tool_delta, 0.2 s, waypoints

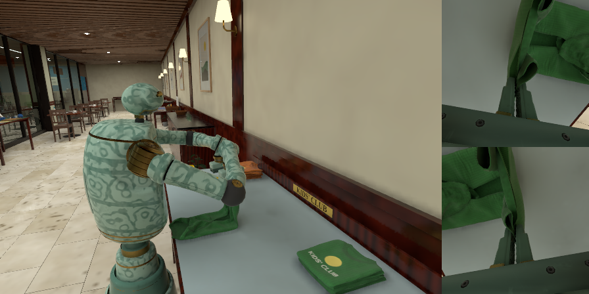R 47 484 1116, 9 99 3, 93 -10 36, 5. L 1 484 1241, 9 100 4, -92 10 -37, 5. Base. Camera 659, -1 23 97, 100 3 0

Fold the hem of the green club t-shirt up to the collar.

R500499499500500500495 L500501499501499500501 B449499500
